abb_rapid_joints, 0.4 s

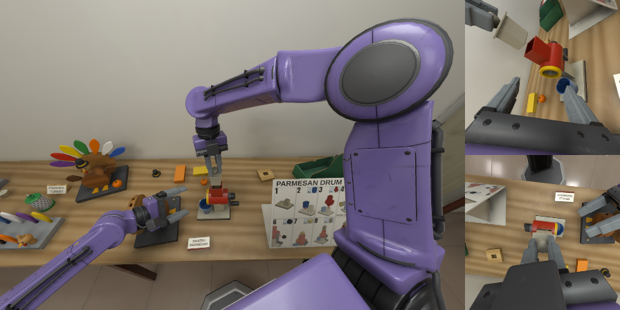R joints 150 5 27 94 15 -88 -122, 454 -103 1149, -25 3 -97, 8 100 1, 21. L joints 44 60 116 125 -83 -30 96, 448 25 1037, 29 -87 -39, -53 20 -83, 80. Torso joints 829. Base. Camera 126 -31 1547, 65 -27 -71, -38 -92 0
T_ROB_R: MoveAbsJ [150.3,5.3,26.9,94.3,15.5,-88.1,-122.2], vmax, fine, tool0;
T_ROB_R: g_MoveTo 21.1;
T_ROB_L: MoveAbsJ [44.0,59.7,116.2,125.0,-83.2,-30.1,96.1], vmax, fine, tool0;
T_ROB_L: g_MoveTo 79.7;
Set_torso [829.0];
Set_base [0.0,0.0,0.0];

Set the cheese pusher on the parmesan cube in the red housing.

T_ROB_R: MoveAbsJ [149.7,4.3,26.0,94.9,15.2,-85.9,-123.6], vmax, fine, tool0;
T_ROB_R: g_MoveTo 16.3;
T_ROB_L: MoveAbsJ [44.1,59.7,116.2,125.0,-83.2,-30.2,96.1], vmax, fine, tool0;
